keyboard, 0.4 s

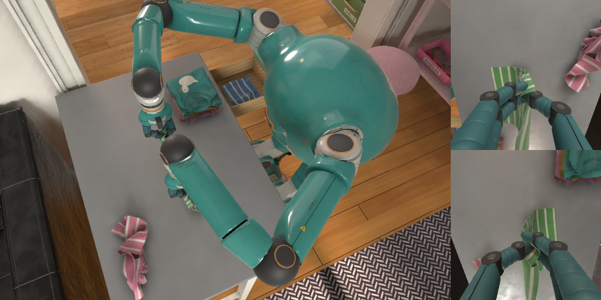R -173 884 552, 0 100 0, 92 0 40, 0, tips 0 3 142, 12 1 147, -12 6 148. L -88 885 370, 1 100 1, -91 1 -41, 0, tips 0 3 146, 12 -5 147, -12 -4 148. Base. Camera 1740, 2 87 50, 100 -2 0

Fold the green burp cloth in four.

R> a35 f22 s15 L> a35 f22 s15
